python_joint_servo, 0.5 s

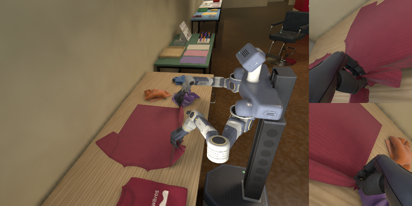R joints 56 69 -75 101 55 -86 37, 507 -239 881, -17 0 -99, 99 1 -17, 0, tips 14 44 122, 22 53 126, 2 48 124, -12 47 122, -28 49 109. L joints 65 98 -95 126 55 -77 88, 429 241 907, 0 0 -100, -94 -33 0, 1, tips 16 -39 124, 22 -55 126, 4 -54 125, -13 -49 121, -28 -51 109. Torso joints 501. Base. Camera 216 1125 1801, 30 -79 -54, -95 -30 -9
right.servo_j([0.973, 1.206, -1.315, 1.758, 0.957, -1.493, 0.646])
right.gripper.move(0.000)
right.move_thumb(0.014, 0.044, 0.122)
right.move_index(0.022, 0.053, 0.126)
right.move_middle(0.002, 0.048, 0.124)
right.move_ring(-0.012, 0.047, 0.122)
right.move_little(-0.028, 0.049, 0.109)
left.servo_j([1.129, 1.703, -1.666, 2.206, 0.968, -1.345, 1.534])
left.gripper.move(0.001)
left.move_thumb(0.016, -0.039, 0.124)
left.move_index(0.022, -0.055, 0.126)
left.move_middle(0.004, -0.054, 0.125)
left.move_ring(-0.013, -0.049, 0.121)
left.move_little(-0.028, -0.051, 0.109)
torso.move(0.501)
base.move(0.000, 0.000, 0.000)

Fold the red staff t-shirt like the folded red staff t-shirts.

right.servo_j([0.973, 1.208, -1.313, 1.759, 0.958, -1.494, 0.646])
right.move_thumb(0.021, 0.081, 0.099)
right.move_index(0.018, 0.024, 0.112)
right.move_middle(0.005, 0.039, 0.118)
left.servo_j([1.129, 1.756, -1.575, 2.085, 1.110, -1.256, 1.310])
left.gripper.move(0.000)
left.move_thumb(0.017, -0.055, 0.118)
left.move_index(0.021, -0.044, 0.122)
left.move_middle(0.004, -0.051, 0.123)
left.move_ring(-0.013, -0.048, 0.121)
left.move_little(-0.028, -0.050, 0.109)
torso.move(0.500)
